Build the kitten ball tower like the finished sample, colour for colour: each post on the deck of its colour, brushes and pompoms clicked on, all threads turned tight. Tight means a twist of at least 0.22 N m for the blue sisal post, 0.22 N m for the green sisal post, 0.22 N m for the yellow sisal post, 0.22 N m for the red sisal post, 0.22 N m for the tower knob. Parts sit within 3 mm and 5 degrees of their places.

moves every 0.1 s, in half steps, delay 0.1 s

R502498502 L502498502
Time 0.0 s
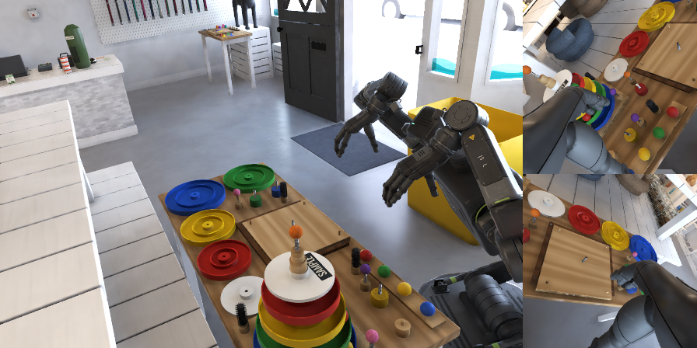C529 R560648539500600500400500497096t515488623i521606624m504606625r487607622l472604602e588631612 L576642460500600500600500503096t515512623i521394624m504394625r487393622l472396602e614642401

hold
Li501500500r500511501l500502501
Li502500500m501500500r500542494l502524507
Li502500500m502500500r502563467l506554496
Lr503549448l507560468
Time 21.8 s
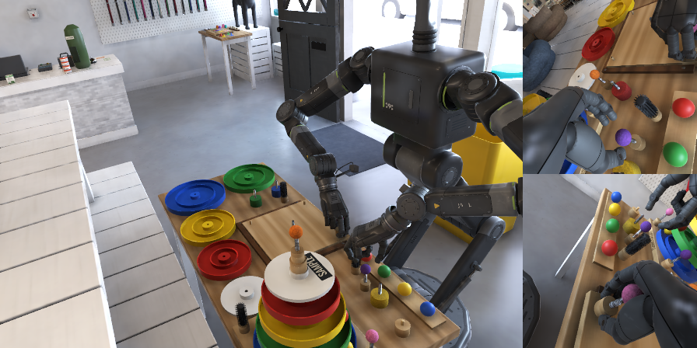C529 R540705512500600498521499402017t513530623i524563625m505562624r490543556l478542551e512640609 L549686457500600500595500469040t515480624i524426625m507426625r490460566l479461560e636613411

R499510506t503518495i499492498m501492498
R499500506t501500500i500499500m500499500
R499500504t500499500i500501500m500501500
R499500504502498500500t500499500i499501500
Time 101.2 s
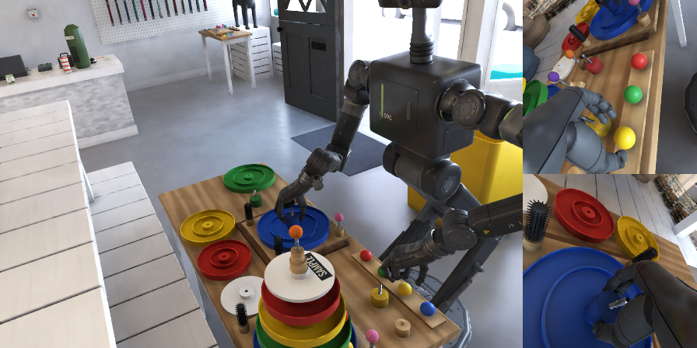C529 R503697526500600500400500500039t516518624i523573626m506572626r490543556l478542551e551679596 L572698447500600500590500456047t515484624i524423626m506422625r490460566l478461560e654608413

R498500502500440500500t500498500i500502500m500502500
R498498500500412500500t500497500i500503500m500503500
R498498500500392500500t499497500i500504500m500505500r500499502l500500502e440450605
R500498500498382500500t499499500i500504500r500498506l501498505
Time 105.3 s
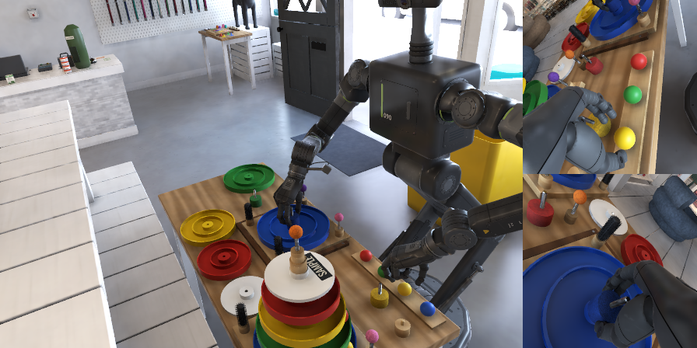C529 R503697525501600500426500433036t515521624i524572625m506572625r490541557l479541552e539670616 L572698447500600500590500456047t515484624i524423626m506422625r490460566l478461560e654608413

R500498500502596502500t504520495r500502499
R500498498502572502500
R500498498502542500500
R498498500502518500500
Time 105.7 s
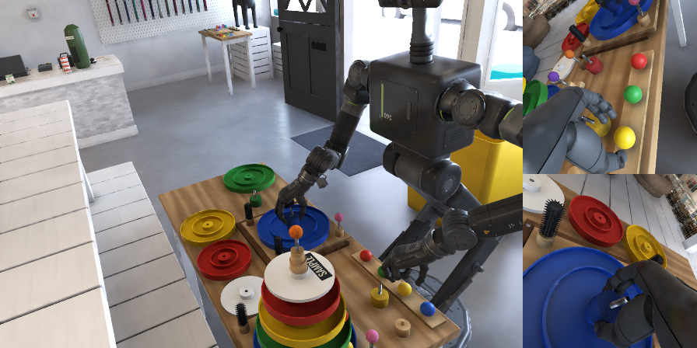C529 R503697525499600499400499498036t515521624i524572625m506572625r490543556l478541551e551679596 L572698447500600500590500456047t515484624i524423626m506422625r490460566l478461560e654608413

hold
hold
Rt502514497i499493499m500494498
R500498498500494500500t500504500i500498500m500498500
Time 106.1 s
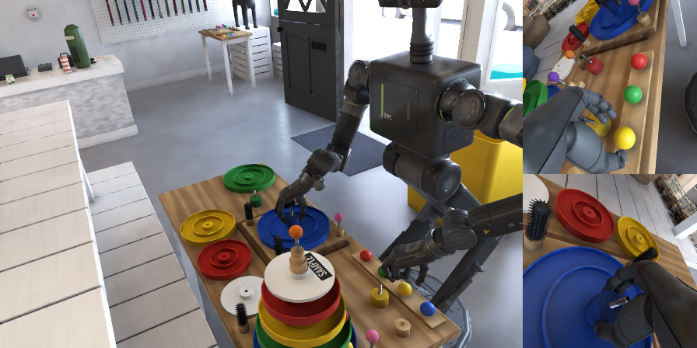C529 R503697525500600500400500502036t516521624i524572625m506572625r490543556l478541551e551679595 L572698447500600500590500456047t515484624i524423626m506422625r490460566l478461560e654608413

R500498498500478500500t500499500i500501500m500501500
R500498500500458500500t500499500i500501500m500501500e478488545
R498498500500430498500t501499500i500502500m500502500
R498500500500406498500t500498500i500502500m500502500
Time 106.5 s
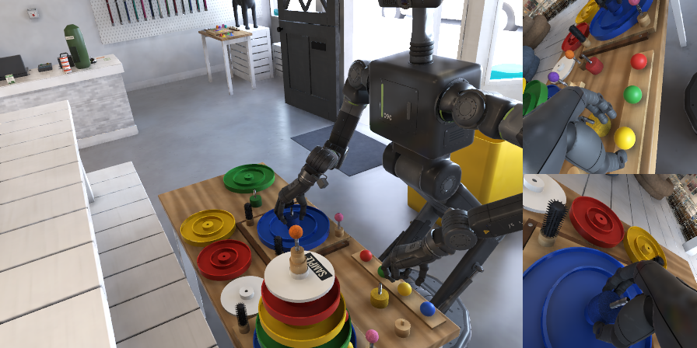C529 R503697525499600500402499482040t516519624i524574625m506574626r490543556l478541551e549678599 L572698447500600500590500456047t515484624i524423626m506422625r490460566l478461560e654608413

R498500502500388498500t500496500i500504500m500504500r500499502l500499502
R501500504500380500500t499497500r500498504
R498500502498380498500r500497505l500498505
R498500502498382498500t499500500r500499506l500499503
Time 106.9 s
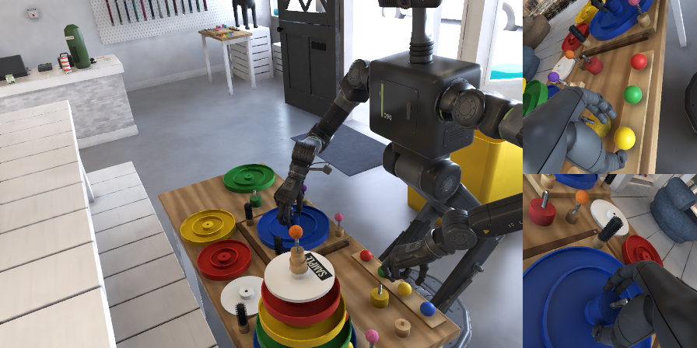C529 R504697525500600501452501412048t516515624i524578625m506578626r490541560l478540554e534665620 L572698447500600500590500456047t515484624i524423626m506422625r490460566l478461560e654608413

R496498503498386498500
R496498503500388498500i499500500r500501503l501500502
R496498501500384498500r500500502
R498500500500380498500r500500502
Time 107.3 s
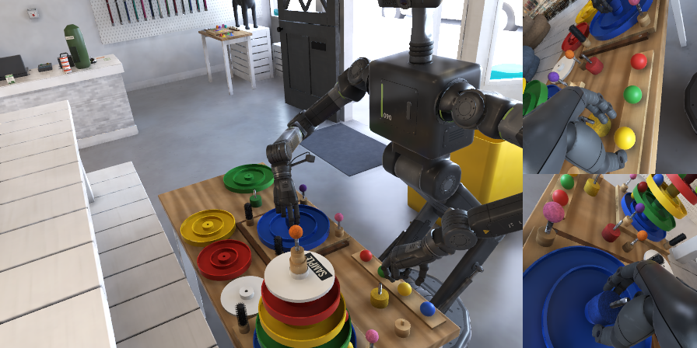C529 R503697525500600501519501402048t515515624i524578625m506578626r490541564l478539557e523655622 L572698447500600500590500456047t515484624i524423626m506422625r490460566l478461560e654608413

R500500500500376498500l500500502
R502498500500376498500
R500498500500378498500
R500498500502386498500
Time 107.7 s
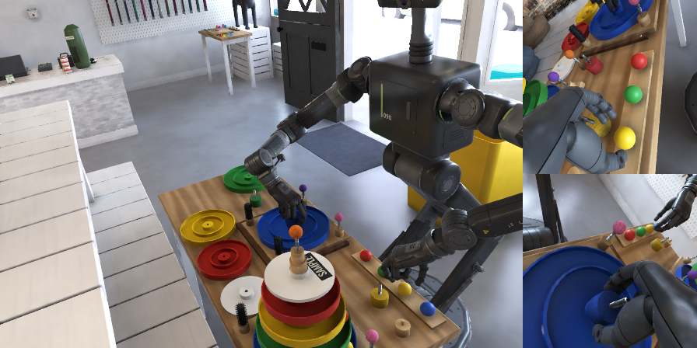C529 R503697525500600500592500460048t515515624i523578625m506578626r490541566l478539559e510649601 L572698447500600500590500456047t515484624i524423626m506422625r490460566l478461560e654608413

R500498502502408500500
R500498502502432500500e480472445
R499500504502460500500
hold
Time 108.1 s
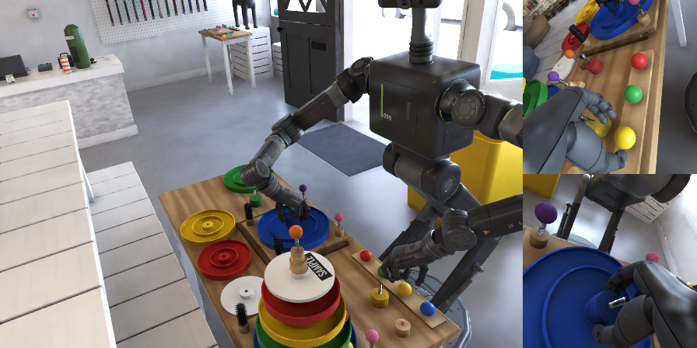C529 R503697525500600500600500510048t515515624i523578625m506578626r490541566l478539559e506644589 L572698447500600500590500456047t515484624i524423626m506422625r490460566l478461560e654608413

R500500502500496500500
hold
R502498502
hold
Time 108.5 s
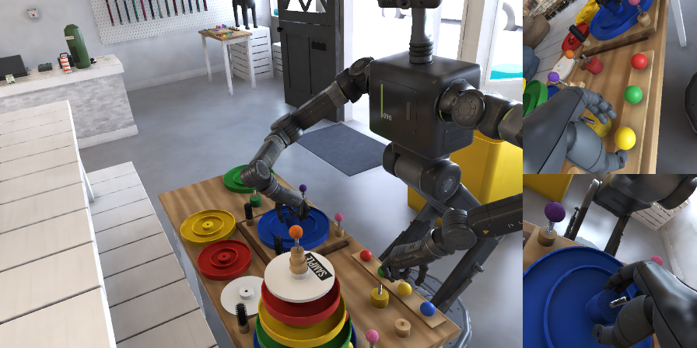C529 R503697525500600500599500512048t515515624i523578625m506578626r490541566l478539559e506644588 L572698447500600500590500456047t515484624i524423626m506422625r490460566l478461560e654608413

hold
R498500502500502500500t500504500i500496500m501495500
R498500502500504500500t500505500i500495500m501494500
R500500502500506500500t500505500i500495500m500494500
R500498502500508500500t500505500i500495500m500494499
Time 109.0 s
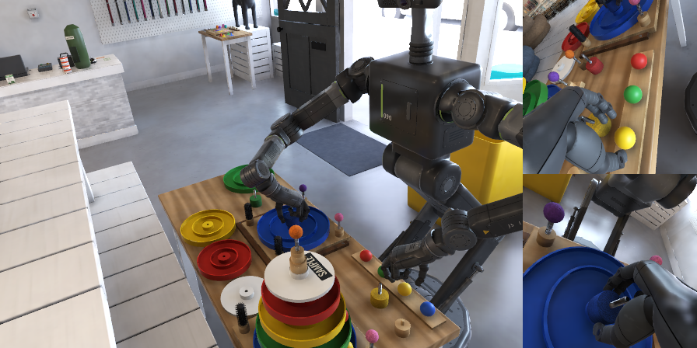C529 R503697525500600501599500510041t515518624i523575625m507574626r490541566l478539559e506644589 L572698447500600500590500456047t515484624i524423626m506422625r490460566l478461560e654608413

R500498502500520500500t500503500i500499500m500497499
R500498502500540500500t501511498i500496499m500495498r500500498l501500499
R498498502498570500500t502519496i499492498m499492497r500500497l501500497e509510559
R498498502498594500500t503521495i499491498m499491497
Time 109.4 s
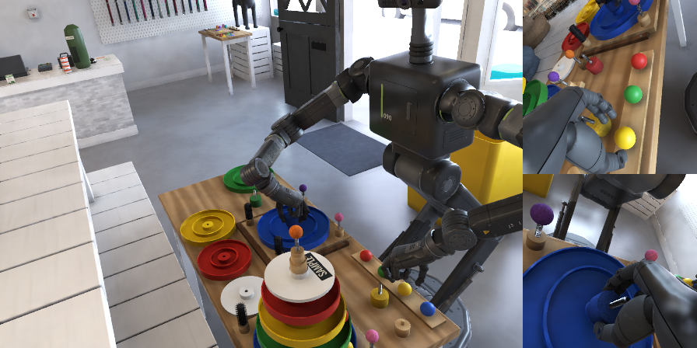C529 R503697525500600501599500489037t514520625i524572625m507572625r490541565l479539558e508646595 L572698447500600500590500456047t515484624i524423626m506422625r490460566l478461560e654608413

R500498502500612500500t503521495i499490498m500489497r500500497l501500497
R500498502500620500500m500489497r500500497
R500498502498620500500l500500498
R500498502498618500500r500500497l500500498
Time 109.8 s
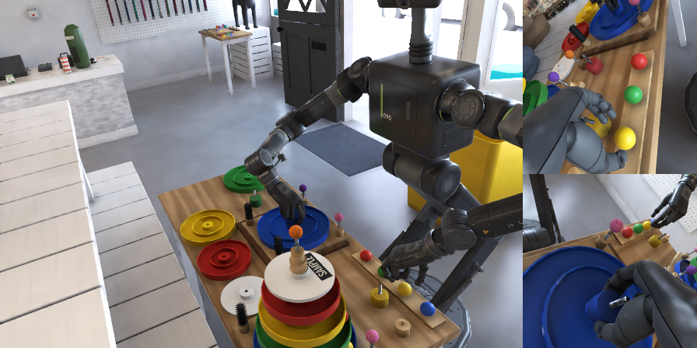C529 R503698525500600501563501422036t515521624i524572625m506572625r490541561l479539555e514649615 L572698447500600500590500456047t515484624i524423626m506422625r490460566l478461560e654608413

R502498502498614500500e564540560
R502498500500614500500r500501497l500501498e577562535
R502498500500614500500
R502498500500616502500e573568487
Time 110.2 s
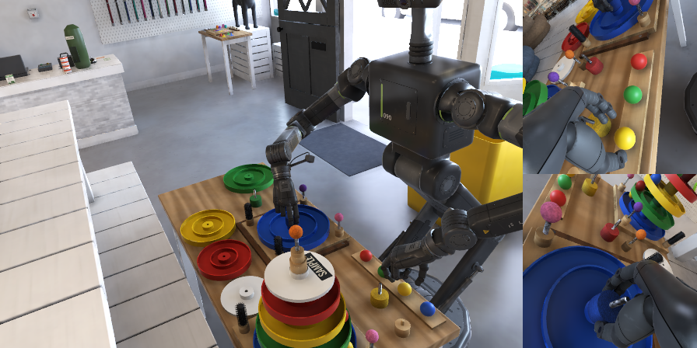C529 R503698525501600500489501401036t514521624i524572625m506571625r490541558l479540552e527659623 L572698447500600500590500456047t515484624i524423626m506422625r490460566l478461560e654608413

R500498500500618502500r499501499l500501499
R500498500500622502500
R500498500500620502500
R500498500500616502500r500501499l500501499
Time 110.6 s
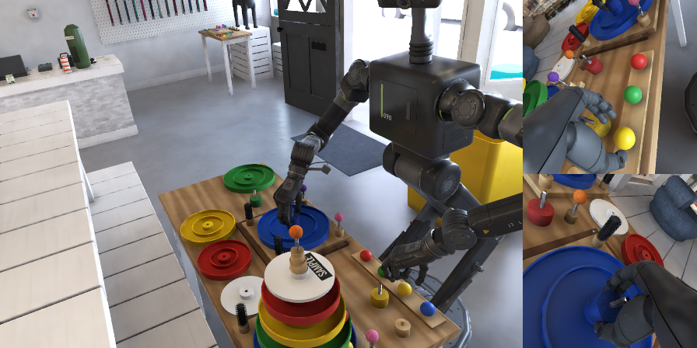C529 R503698525501600499419500441036t515521624i524572625m506571625r490542557l478541551e542673611 L572698447500600500590500456047t515484624i524423626m506422625r490460566l478461560e654608413

R500498498500596502500
R500496498502574500500
R500496500502544500500
hold
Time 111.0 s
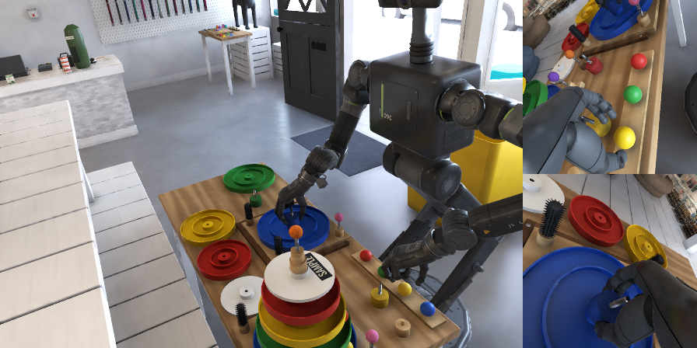C529 R503698525500600499400500499036t514521624i524572625m506571625r490543556l478542551e550679596 L572698447500600500590500456047t515484624i524423626m506422625r490460566l478461560e654608413

hold
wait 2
R498496498
hold
hold
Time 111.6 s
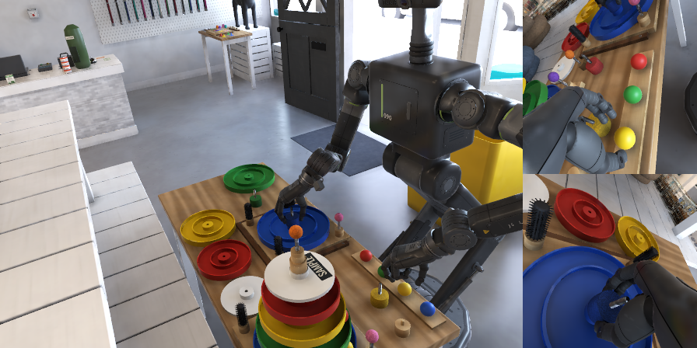C529 R503698525500600500400500502036t515521624i524572625m506571625r490543556l478542550e551679595 L572698447500600500590500456047t515484624i524423626m506422625r490460566l478461560e654608413

R498494498t503515497i499493499m500493498
R498494498500494500500t501504500i500498500m500498500
R498496498500478500500t500499500i500501500m500501500
R498496498500458500500t500499500i500501500m500501500
R498498500500430500500t500499500i500502500m500502500e465476574
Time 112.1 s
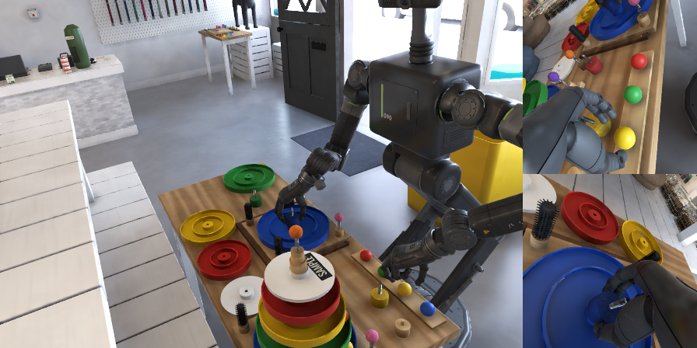C529 R503697525500600500401500488040t515518625i524573625m506573626r490543556l478542550e549678598 L572698447500600500590500456047t515484624i524423626m506422625r490460566l478461560e654608413

R498498502500406500500t500499500i500502500m500502500
R499500504500390500500t499496499i500504499m500505499r500499502l500499501
R498500502498382498500i500504500m500504499r500500504l500499503
R498500502498380498500t500498500r500499503l501498506
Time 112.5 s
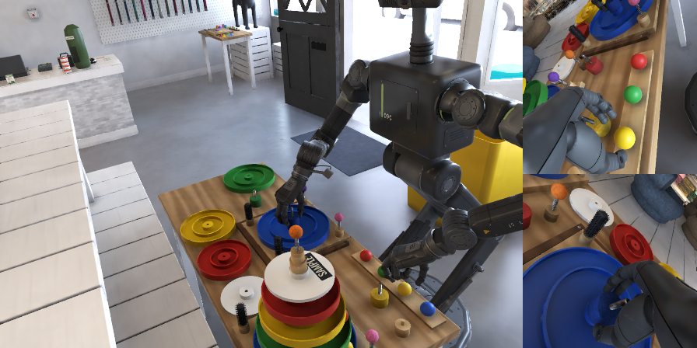C529 R503697525500600501434500425048t515515624i524577625m506578625r490542558l478541552e537668617 L572698447500600500590500456047t515484624i524423626m506422625r490460566l478461560e654608413

R498500502500380498500t500501500r500498506l501499504
R498500502500384498500r500499505
R496498503500386498500l500500502
R496500503500386498500r500500502e446468459
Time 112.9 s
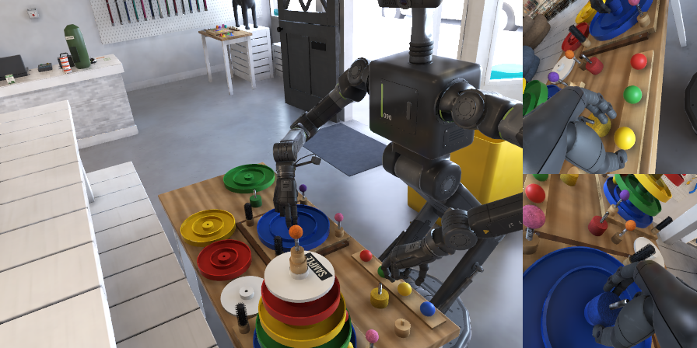C529 R503697525500600501500501400048t515515624i524579625m506578625r490541563l478540556e525657622 L572698447500600500590500456047t515484624i524423626m506422625r490460566l478461560e654608413

R498500502500380498500r500500502l500500502
R500500500499376496500
R500498500500376498500r500500501
R500498500500380498500l501500501
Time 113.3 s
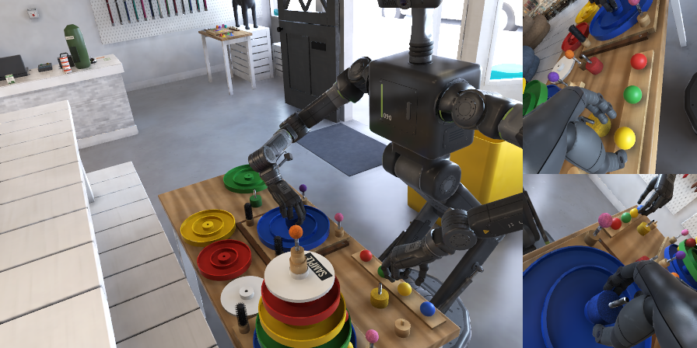C529 R503697525500600500574500433048t515515624i524578625m506578625r490541566l478540558e515652611 L572698447500600500590500456047t515484624i524423626m506422625r490460566l478461560e654608413

R500498502500386500500
R498498502502406500500l500499501
R498498502502432500500l500499501e477468443
R499498504502462500500
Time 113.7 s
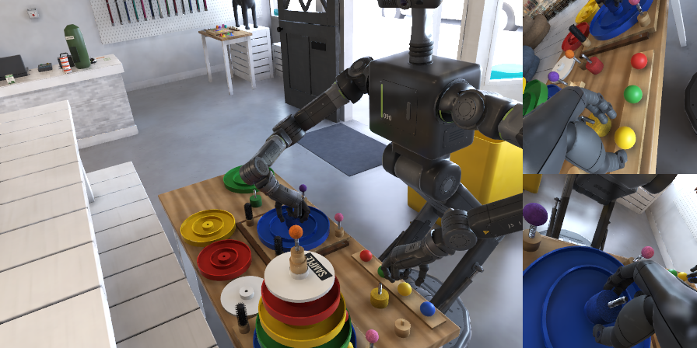C529 R503697525500600500600500504048t515515624i524578625m506578625r490541566l478539560e507645590 L572698447500600500590500456047t515484624i524423626m506422625r490460566l478461560e654608413

R499500504500484500500
hold
hold
hold
